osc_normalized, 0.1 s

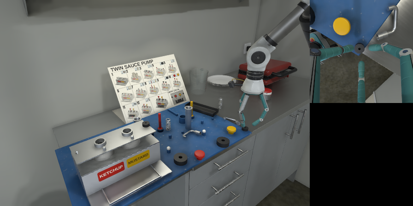R -5 -536 51, 0 0 -100, -81 -59 0, 40, tips 0 -26 199, 23 13 199, -23 14 199. Base. Camera 381 203 525, 1 -90 -43, -100 2 -6

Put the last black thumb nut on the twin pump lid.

[0.009, 0.007, -0.022, 0.000, 0.000, 0.000, 0.54, 0.000, 0.000, 0.000, 0.000, 0.000, 0.000, 0.000, 0.000, 0.000, 0.000, 0.000, 0.000]
